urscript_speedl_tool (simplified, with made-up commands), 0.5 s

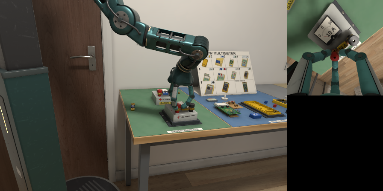R 151 268 637, 1 100 0, 46 0 -89, 26, tips 0 -21 152, 19 11 152, -18 11 153. Base. Camera 352, 1 34 94, 100 -3 0

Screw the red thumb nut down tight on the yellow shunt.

speedl(in_tool([0.001, 0.000, 0.000, 0.00, 0.00, 0.45]), a=5)
rq_move(243)
set_thumb([0.000, 0.000, 0.000])
set_index([-0.005, -0.003, 0.000])
set_middle([0.005, -0.003, -0.002])
set_base([0.000, 0.000, 0.000])
